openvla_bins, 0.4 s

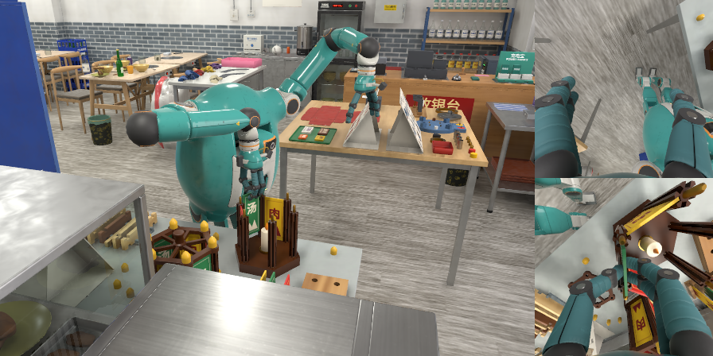R -49 50 1306, 3 93 35, 65 25 -71, 0, tips 0 -6 145, 12 8 146, -12 8 146. L 341 -224 1516, 0 92 39, -77 25 -59, 126, tips 0 75 145, 12 -74 147, -12 -74 147. Base. Camera 756, 0 -92 -39

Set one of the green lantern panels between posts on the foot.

128 143 134 128 128 128 0 128 128 128 128 128 128 128 128 128 128 128 128 128 128 128 255 128 128 128 128 128 128 128 128 128 128 128 128
